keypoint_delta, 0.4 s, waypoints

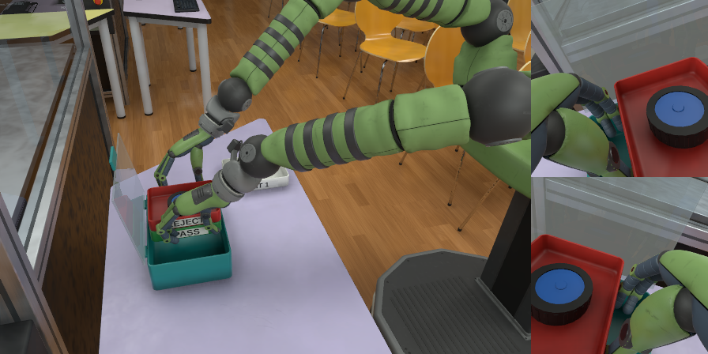R -177 617 829, -2 96 -27, -99 -6 -14, 70, tips 15 -2 145, 23 83 144, 6 83 144. L -144 617 690, -14 96 23, 95 6 31, 70, tips 15 2 145, 23 -83 144, 6 -83 144. Camera 717, 0 57 82, 100 0 0

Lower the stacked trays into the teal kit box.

R501547495497499499506499499t502499499i501499500m500500500 L499547505496499500504499504t503500500i501501500m500500500
